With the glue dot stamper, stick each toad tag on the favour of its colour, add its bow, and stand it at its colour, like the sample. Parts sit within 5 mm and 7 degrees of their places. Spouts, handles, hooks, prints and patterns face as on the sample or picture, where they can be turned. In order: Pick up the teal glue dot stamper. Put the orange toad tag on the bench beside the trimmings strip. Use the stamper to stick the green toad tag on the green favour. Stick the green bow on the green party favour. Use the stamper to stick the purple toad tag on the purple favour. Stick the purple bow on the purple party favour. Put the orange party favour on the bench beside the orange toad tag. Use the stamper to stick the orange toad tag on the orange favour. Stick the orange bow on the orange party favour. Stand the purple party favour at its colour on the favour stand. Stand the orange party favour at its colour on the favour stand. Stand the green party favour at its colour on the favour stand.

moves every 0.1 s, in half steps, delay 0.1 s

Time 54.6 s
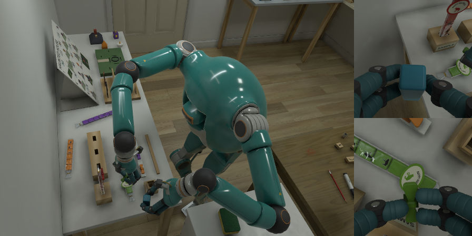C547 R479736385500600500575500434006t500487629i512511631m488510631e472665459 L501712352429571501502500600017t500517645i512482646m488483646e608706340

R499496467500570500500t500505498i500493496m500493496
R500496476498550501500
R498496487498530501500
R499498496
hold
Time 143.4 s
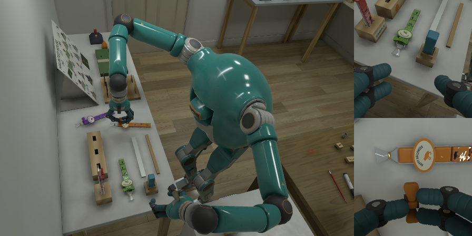C547 R461736459500600499600500509006t500487629i512511631m488510631e460654530 L515712354455571555578501563047t500533645i512468647m488468646e607698344

R492498513 L499500498
hold
hold
hold
R501518504
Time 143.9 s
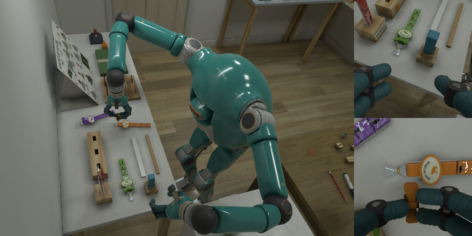C547 R459735463500600500600500507006t500487629i512511631m488510631e460654535 L515712354455571555578500563047t500533645i512468647m488468646e607698344

R500538510500498500500
R500554517
R501560519e495520503
R502552513
R501538504t500505498m500493496
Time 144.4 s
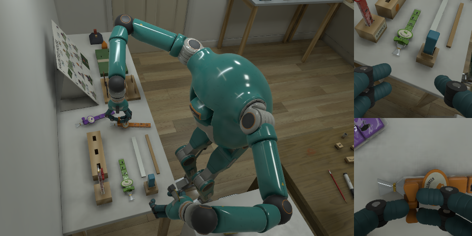C547 R459747467500600500600500508006t500487629i512511631m488510631e459658535 L514712354455571555578501563047t500533645i512468647m488468646e607698344

R499528503
R500520500
R500510500
hold
hold
hold
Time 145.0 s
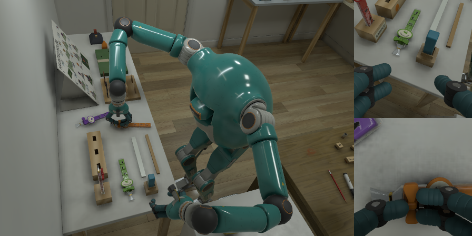C547 R459752467499600500600501508007t500487629i512511631m488510631e458661534 L515712354455571555578501563047t500533645i512468647m488468646e607698344

hold
R501502502m500494497
R500500500t500502499i500498499m500497499
Rt500499500i500501500m500501500
R500500500t500498500i500502500m500502500
Rt500497500i500503500m500503500
Rt500496500i500505500m500505500
Rt500494500i500506500m500508500
R500498500t500496500
R500494500
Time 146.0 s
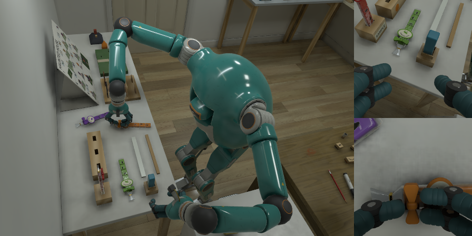C547 R459752467499600500600501508016t500482629i512516631m488515631e458661534 L514712354455571555578501563047t500533645i512468647m488468646e607698344

R500490500
R500488500
R500488500
R500492500
hold
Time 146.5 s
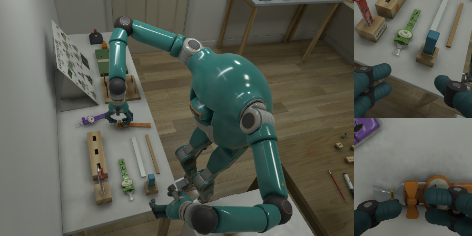C547 R459749467499600500600501508022t500480629i512519631m488519631e459660535 L515712354455571555578501563047t500533645i512468647m488468646e607698344

hold
R496500501t500506500i500496500m500495499
R493500500i500495500m500494499
R492500498t500506500i500495500
R492500498i500495500m500495500
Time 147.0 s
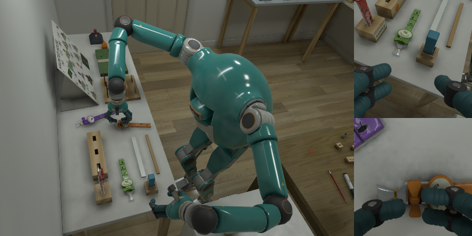C547 R458749467499600500600501508013t500485629i512515631m488515630e459660535 L515712354455571555578501563047t500533645i512468647m488468646e607698344

R492500498t500502500i500495500m500495500
R492500498t500502500i500495500m500495500
Rt500503500i500495500m500495500
Rt500504500i500495500m500495500
R500504500t500504500i500495500m500495500
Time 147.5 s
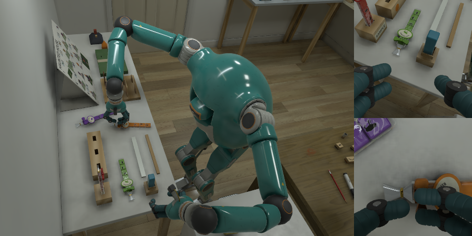C547 R456749466500600500600500508003t500489630i512509631m488509631e459660535 L514712354455571555578501563047t500533645i512468647m488468646e607698344

R500508500t500504500m500496500
R500510500t500504500
R501510502t500502499i500498499m500498499
R502512503t500506495i500493496m500494496
R502516503t500512491i500489493m500489493
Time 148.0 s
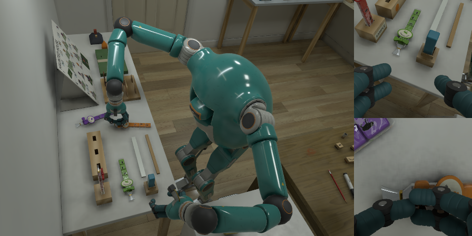C547 R456751466499600500600501508000t500493629i512504630m488504630e458661535 L515712354455571555578501563047t500533645i512468647m488468646e607698344

R502520503t500513490i500489493m500489493
R502522506t500508495i500494498m500494498
R503520505t500510493i500493497m500493497
Rt500510494
hold
hold
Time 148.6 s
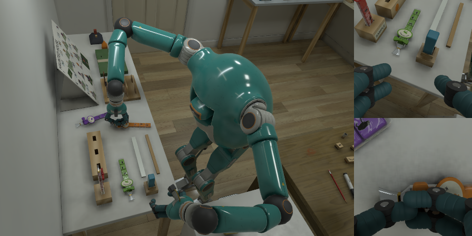C547 R456752466499600499600501508000t500496626i512499626m488499626e458662535 L515712354455571555578501563047t500533645i512468647m488468646e607698344

R503530508t500511493i500493497
R504540509i500492497m500493497
R505540511i500493498
hold
Rt500512494
Rt500512493i500493498m500493498
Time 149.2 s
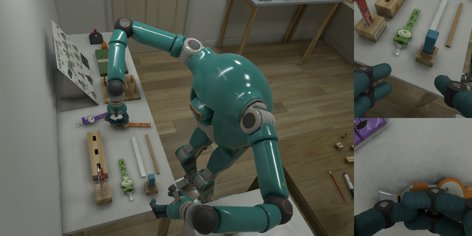C547 R456752466499600498600501508000t500496625i512498624m488499624e458662535 L515712354455571555578501563047t500533645i512468647m488468646e607698344

R505538511503500498500t500511494i500494499m500494499
R503530508t500509496i500496500m500496500
R502520506t500507497i500497501m500497501e499500491
R501512504t500506498i500498502m500498502
R499504503t500504499i500499502m500499502
R498498501t500504499i500499502m500499502
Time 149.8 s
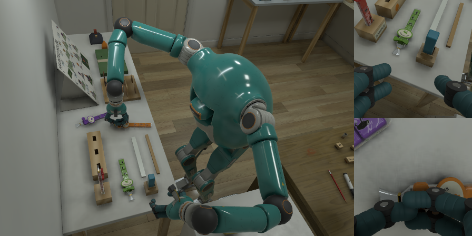C547 R456752466500600499600500508000t500495626i512499626m488499626e458661534 L515712354455571555578501563047t500533645i512468647m488468646e607698344

R498494501
R500486500
R500480500t500504499i500499500m500499500
R500486500t500503499i500500499m500499500
Ri500501500m500501500
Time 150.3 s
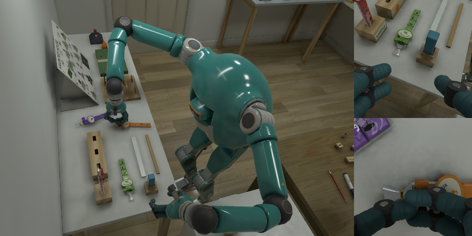C547 R456750467500600500600500508000t500495628i512500629m488500629e459660535 L514712354455571555578501563047t500533645i512468647m488468646e607698344

Rt500501499i500501500m500501500
Rt500499500i500501501m500502501
Ri500501501
hold
Ri500501500
R503500501t500496500i500506501m500506501
R506500501t500489502i500513501m500513501
R507500500t500486502i500513500m500513500
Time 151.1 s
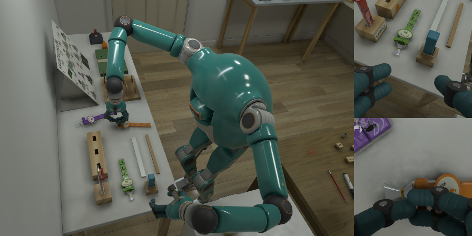C547 R456748467500600500600500508000t500493629i512503630m488503630e459660535 L514712354455571555578501563047t500533645i512468647m488468646e607698344

R506502501t500488501i500513500m500513500
R506502501
R506502501t500497499
R504500499
R503502501
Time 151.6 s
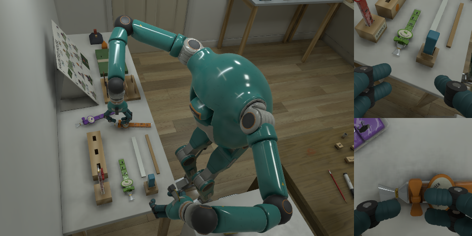C547 R458749467500600500600500508023t500479630i512519630m488519630e459659535 L514712354455571555578501563047t500533645i512468647m488468646e607698344

R503508501
R501514502
R500514500
R497510499
R492506498
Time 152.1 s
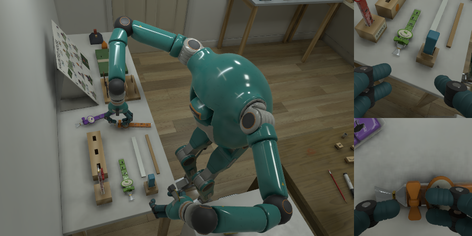C547 R458751467500600500600500508025t500478630i512520630m488520630e458660535 L514712354455571555578501563047t500533645i512468647m488468646e607698344

R487502499
R487500499
R490500500
hold
hold
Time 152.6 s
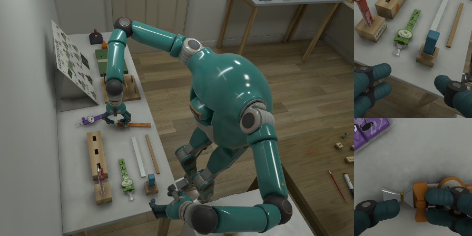C547 R456751467500600500600500508025t500478630i512520630m488520630e458661534 L514712354455571555578501563047t500533645i512468647m488468646e607698344

R503498501
R507494500
R510488500
R510484500
R506490501
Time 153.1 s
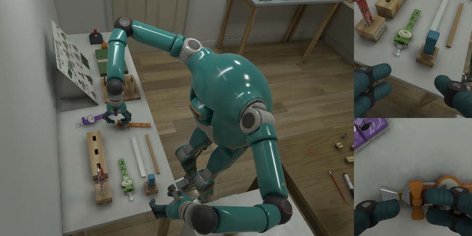C547 R457750467500600500600500508025t500478630i512520630m488520630e458661535 L514712354455571555578501563047t500533645i512468647m488468646e607698344

hold
hold
R500506500500498500500
R500512500
R500514500500498500500
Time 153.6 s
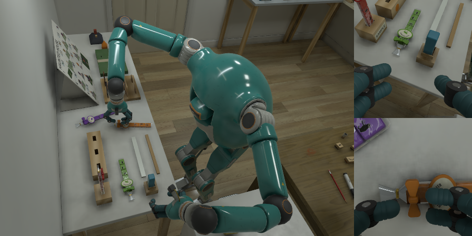C547 R458749467500600500600500509025t500478630i512520630m488520630e459660535 L515712354455571555578501563047t500533645i512468647m488468646e607698344

R500512500500498500500
R500508500500498500500
hold
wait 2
Rt500506500i500495500m500495500
hold
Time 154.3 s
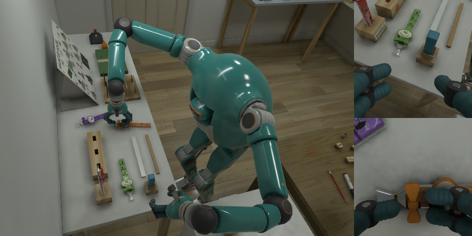C547 R458752467500600500599500510025t500478630i512520630m488520630e458661535 L514712354455571555578501563047t500533645i512468647m488468646e607698344

Rm500495500
Rt500503500i500495500m500495500
Rt500503500i500495500m500495500
Rm500495500
Rt500503500i500495500m500495500
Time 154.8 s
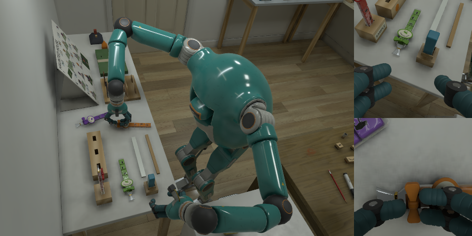C547 R458752467500600500599500510011t500485630i512513630m488513631e458661535 L514712354455571555578501563047t500533645i512468647m488468646e607698344

Rt500504500i500495500m500495500
Rt500500499i500500499m500499500
Rt500502497i500499498m500498498
Rt500504496i500497497m500496497
Rt500506497i500496498m500495497
R500496500
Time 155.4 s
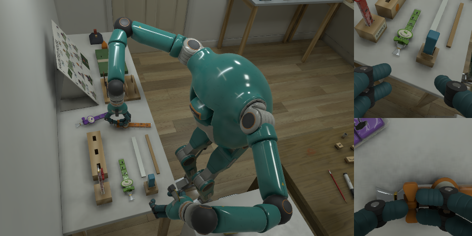C547 R458752467500600500599500510007t500487629i512511630m488510631e458661535 L514712354455571555578501563047t500533645i512468647m488468646e607698344

R500488500i500495498
R500476500t500506497i500494497m500494496
R501466497
R503454493500502500500
R504444485500504500500e507470495 Le500502500
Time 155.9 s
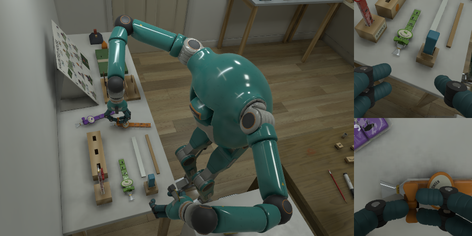C547 R458746466500600500599500510006t500487629i512511631m488510631e459659536 L514712354455571555578501563047t500533645i512468647m488468646e607698344

R505446482e508468490
R504460485502502499500e504480492
R504478492
R502490496500502500500
hold
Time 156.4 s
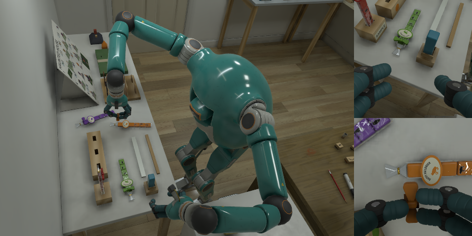C547 R459735463500600500600500508006t500487629i512511631m488510631e460654534 L515712354455571555578501563047t500533645i512468647m488468646e607698344

hold
hold
R499520506
R499540513
R501554519
R502560520t500505498m500493496
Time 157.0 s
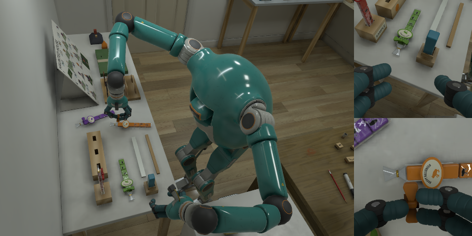C547 R459739464500600500600500507006t500487629i512511631m488510631e460655535 L515712354455571555578501563047t500533645i512468647m488468646e607698344

R503552515500498500500
R500538507
R499526503
R500520500
R500512500
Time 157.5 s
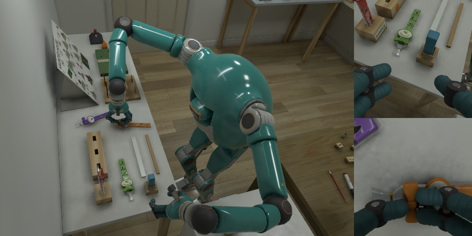C547 R459751467500600500600500508007t500487629i512511630m488510631e458661535 L515712354455571555578501563047t500533645i512468647m488468646e607698344

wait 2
R500508500
Rt500504499i500496498m500495497
R500504500t500501499i500498499m500498499
R500500500t500499500i500501500m500501500
Rt500498500i500502500m500502500
Rt500496500i500504500m500504500
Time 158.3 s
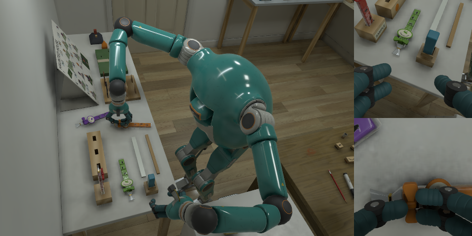C547 R459752467500600500600500508007t500486629i512511630m488510631e458661535 L515712354455571555578500563047t500533645i512468647m488468646e607699344

Rt500496500i500504500m500504500
Rt500498500i500504500m500505500
R494498499
R490498500t500500501
R490500500
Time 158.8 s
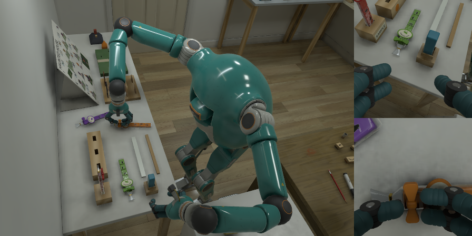C547 R459751467500600500600500508016t500482629i512516630m488516631e458661535 L515712354455571555578501563047t500533645i512468647m488468646e607698344

R492500498
R494500499
hold
R506498501e502490499
R508494502
